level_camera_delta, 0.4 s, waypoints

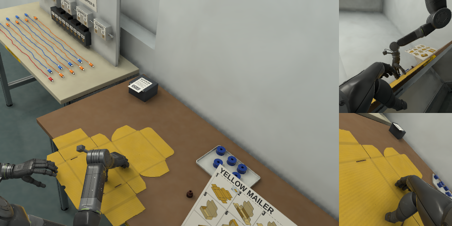R -104 1154 912, 1 100 1, 48 -1 88, 83, tips 14 1 124, 21 97 126, 3 100 125, -12 98 122, -28 97 105. L -357 1165 854, 85 53 2, -53 85 -2, 85, tips 15 3 125, 21 -97 126, 4 -97 125, -12 -97 122, -28 -98 106. Base. Camera 1171, 8 66 75, 99 -12 0

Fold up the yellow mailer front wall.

R493511494499497501505t503494500m503497501r500500500l501500500 L500500500500500500499t500500500i500500500m500500500r500499500
